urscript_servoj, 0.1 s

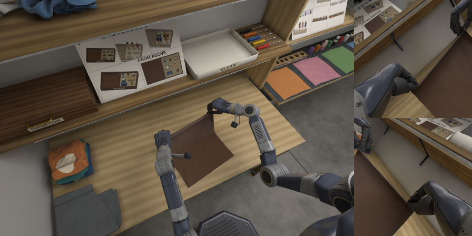R joints -7 38 19 67 37 -57 -54, 689 -118 181, 39 25 -89, 74 49 46, 0, tips 15 43 125, 22 51 126, 7 50 126, -13 47 122, -27 49 109. L joints 31 27 -35 87 31 -45 -16, 640 170 182, 44 -15 -88, -84 27 -47, 0, tips 11 -48 124, 21 -49 125, 2 -55 127, -13 -47 122, -27 -49 110. Torso joints 676. Base. Camera 198 300 1063, 50 -22 -84, -42 -91 -1
servoj([-0.1261, 0.6598, 0.3299, 1.1680, 0.6386, -1.0019, -0.9399]) # right
rq_move(255) # right
set_thumb([0.015, 0.043, 0.125]) # right
set_index([0.022, 0.051, 0.126]) # right
set_middle([0.007, 0.050, 0.126]) # right
set_ring([-0.013, 0.047, 0.122]) # right
set_little([-0.027, 0.049, 0.109]) # right
servoj([0.5381, 0.4633, -0.6079, 1.5148, 0.5441, -0.7842, -0.2812]) # left
rq_move(255) # left
set_thumb([0.011, -0.048, 0.124]) # left
set_index([0.021, -0.049, 0.125]) # left
set_middle([0.002, -0.055, 0.127]) # left
set_ring([-0.013, -0.047, 0.122]) # left
set_little([-0.027, -0.049, 0.110]) # left
set_torso([0.676])
set_base([0.000, 0.000, 0.0000])

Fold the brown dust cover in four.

servoj([-0.1244, 0.6568, 0.3306, 1.1702, 0.6395, -1.0023, -0.9455]) # right
set_thumb([0.020, 0.081, 0.103]) # right
set_index([0.018, 0.027, 0.114]) # right
set_middle([0.005, 0.039, 0.119]) # right
servoj([0.5430, 0.4626, -0.6078, 1.5146, 0.5458, -0.7854, -0.2902]) # left
set_thumb([0.021, -0.086, 0.102]) # left
set_index([0.019, -0.029, 0.115]) # left
set_middle([0.005, -0.039, 0.119]) # left
